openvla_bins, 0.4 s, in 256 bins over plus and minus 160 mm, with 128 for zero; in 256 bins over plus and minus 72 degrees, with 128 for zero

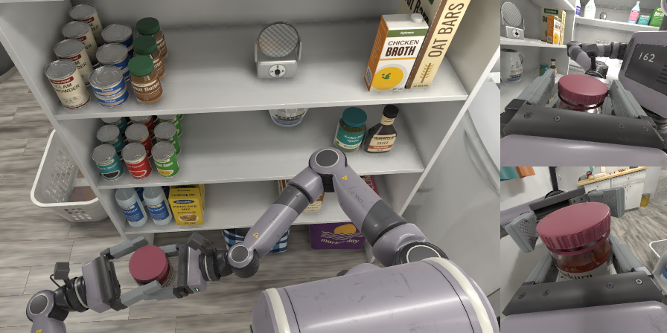R -218 234 831, -98 18 11, -7 -78 62, 82. L -211 199 783, 91 -40 11, 39 73 -56, 94. Camera 1895, -1 -60 -80

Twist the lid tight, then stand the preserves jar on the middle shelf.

128 128 128 128 128 128 194 128 109 102 120 114 139 255
